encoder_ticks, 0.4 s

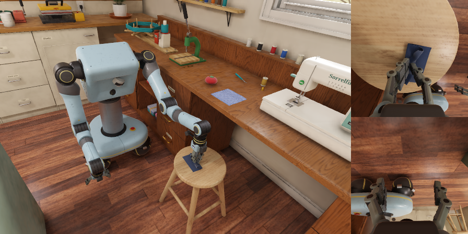R joints 30 0 87 0 -115 0, 412 -242 257, -40 0 -92, 0 -100 0, 104. L joints 78 -1 52 1 -105 2, 733 227 466, -1 -2 -100, 2 -100 2, 2. Torso joints 34. Camera 1282 -321 1295, -66 47 -58, 55 83 6
2386,2049,3042,2050,736,2049,104,2935,2038,2642,2058,850,2072,2,34

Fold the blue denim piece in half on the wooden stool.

2386,2050,3042,2051,736,2049,104,2930,2071,2641,2187,858,2081,17,34
